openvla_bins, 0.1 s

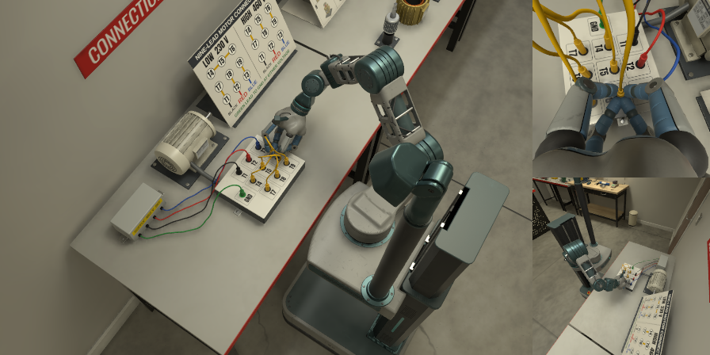R 25 -88 1701, -46 74 50, -7 -59 80, 8, tips 0 -19 155, 17 0 155, 0 8 152, -9 0 152. Base. Camera 1539, -5 -46 -89

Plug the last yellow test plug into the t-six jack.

128 129 129 130 130 127 0 128 128 128 128 128 128 128 128 128 128 128 128 128 128 128
